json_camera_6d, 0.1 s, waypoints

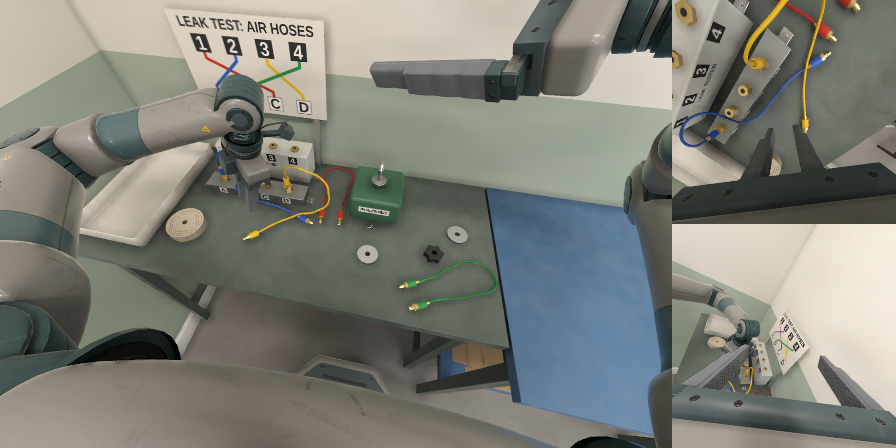R 88 -215 276, -69 -38 62, 54 -84 9, 128. L -216 -59 630, -24 52 82, 56 76 -32, 34. Camera 1397, 0 -58 -82
{"right": {"position": [0.088, -0.215, 0.276], "rotation": [-0.488, -0.399, -0.776, 0.541, -0.836, 0.090], "gripper": 0.128}, "left": {"position": [-0.216, -0.059, 0.630], "rotation": [0.794, -0.380, 0.475, 0.559, 0.763, -0.324], "gripper": 0.034}}

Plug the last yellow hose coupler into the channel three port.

{"right": {"position": [0.090, -0.215, 0.277], "rotation": [-0.487, -0.398, -0.777, 0.540, -0.837, 0.090], "gripper": 0.128}, "left": {"position": [-0.187, -0.024, 0.634], "rotation": [0.740, -0.158, 0.654, 0.549, 0.704, -0.450], "gripper": 0.034}}
